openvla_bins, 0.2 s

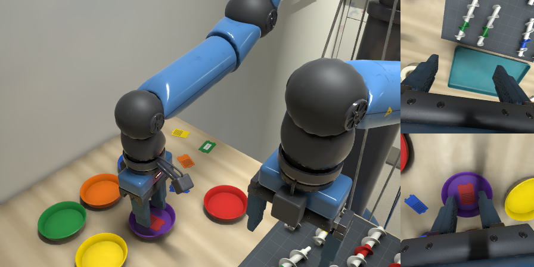R -93 146 717, 0 78 62, -51 54 -68, 38. L 119 139 506, -1 78 62, 80 38 -46, 94. Camera 1400, 1 -78 -62

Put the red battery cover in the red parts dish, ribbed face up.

128 137 136 128 128 128 103 128 128 128 128 128 128 255
